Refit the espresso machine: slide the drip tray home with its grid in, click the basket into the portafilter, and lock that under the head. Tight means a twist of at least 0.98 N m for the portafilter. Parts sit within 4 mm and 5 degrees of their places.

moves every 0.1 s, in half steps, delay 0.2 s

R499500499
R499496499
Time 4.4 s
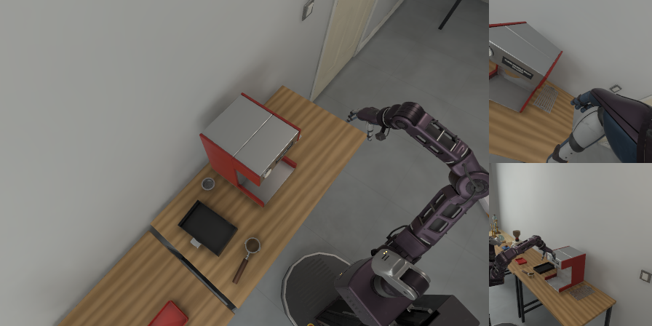C564 R586709380500600500442500581081t513490603i518589604m503590605r489590602l476588586e647689321

R499488499e501490501
R497478497e501478501
R497468497e503466500
R499458499e500460500
R499448499e497456500
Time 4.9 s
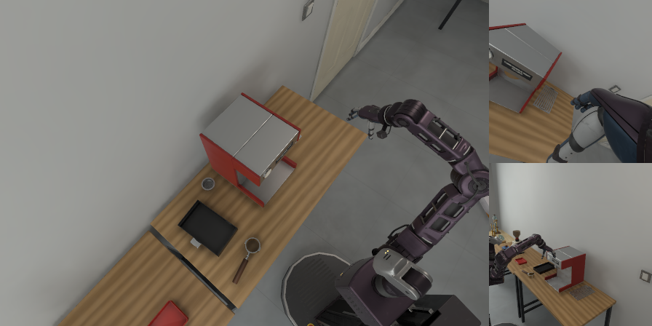C564 R586706380500600500442500581081t513490603i518589604m503590605r489590602l476588586e647687321

R497448497e497456500
R497452497e499458501
R499456499e500460500
R499460499e503462500
R499458499e503460500
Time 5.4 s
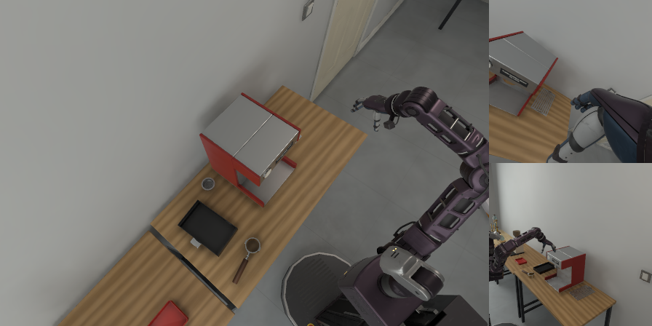C564 R586692380500600500442500581081t513490603i518589604m503590605r489590602l476588586e647675321

R497458497e503458500
R497458497e503458500
R497456497e503458500
R500456497e501460501
R499458499e500460500
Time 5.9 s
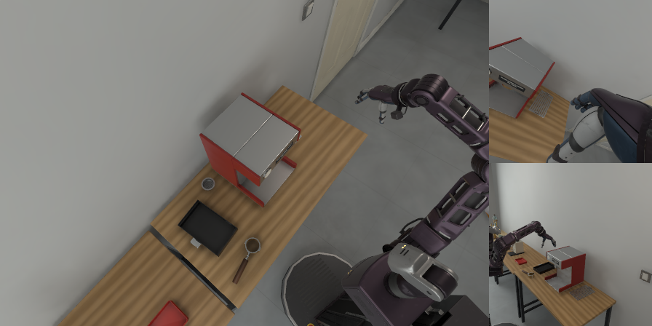C564 R586681380500600500442500582081t513490603i518589604m503590605r489590602l476588586e647664321

R499458499e500460500
R497458497e501460501
R497458497e503460500
R499460499e503460500
R499458499e503458500
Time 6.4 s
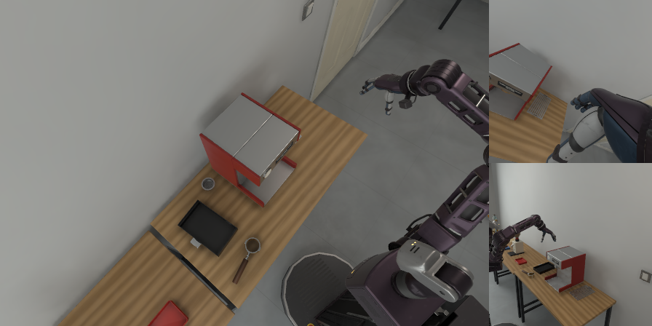C564 R586670380500600500442500581081t513490603i518589604m503590605r489590602l476588586e647653321

R497458497e503458500
R497464497e504460501
R497474497e507466501
R499484499e506480500
Re503494500
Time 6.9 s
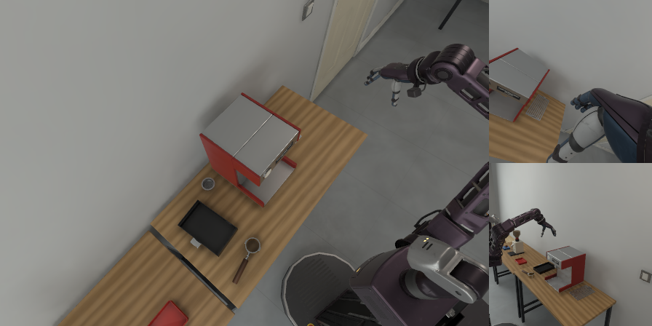C564 R586659380500600500442500581081t513490603i518589604m503590605r489590602l476588586e647641321

hold
hold
hold
B500501501
B502504507
B504509517
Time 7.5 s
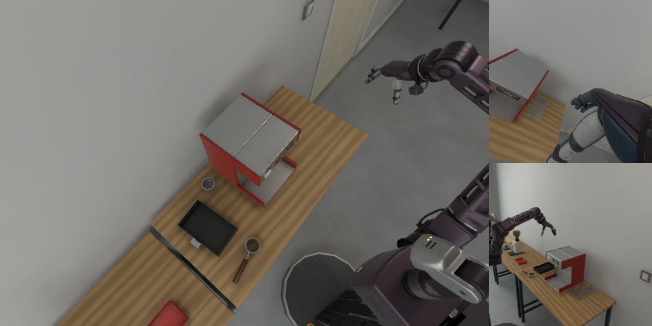C564 R586658380500600500442500581081t513490603i518589604m503590605r489590602l476588586e647638321

B507514528
R489500497 B509519537
B512524546
B513528554
B515532562
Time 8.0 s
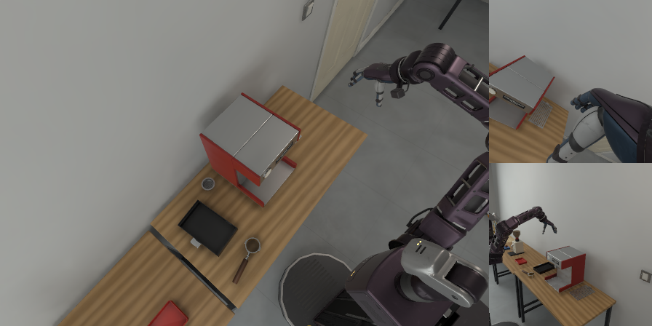C564 R570658378499600500436500577081t513490603i518589604m503590605r489590602l476588586e635638323

B516536567
B517539573
B517540576
B518542580
B518543580
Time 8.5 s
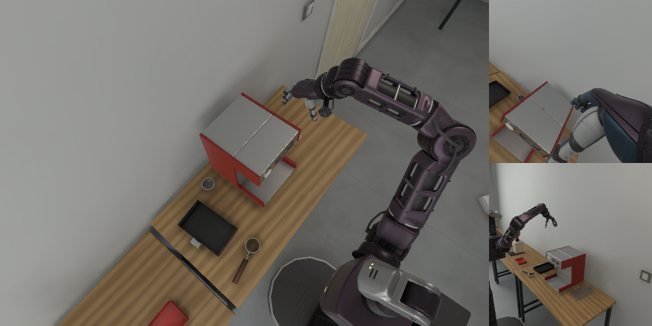C564 R520658364500600500420500560081t513490603i518589604m503590605r489590602l476588586e596638326

B518544581
B518542579
B517540576
B517539574
B515535568
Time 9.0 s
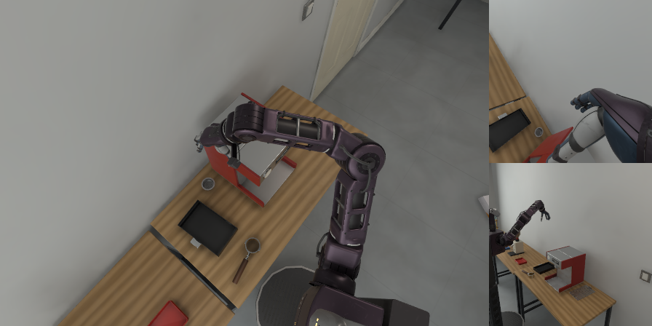C564 R463658329500600500406500533081t513490603i518589604m503590605r489590602l476588586e548638316

B514532561
B513529555
B512525547
B509519537
B507514528
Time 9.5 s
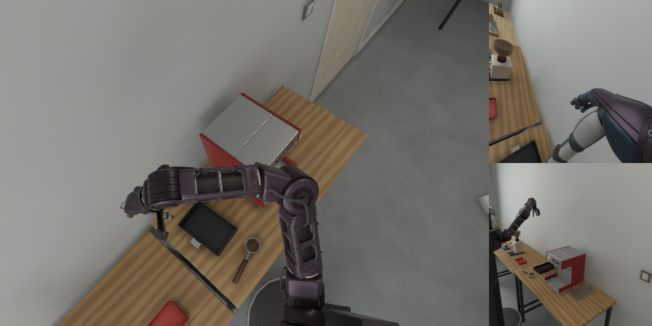C564 R426658289500600500400500509081t513490603i518589604m503590605r489590602l476588586e512638297

B505509518
B502504508
hold
hold
hold
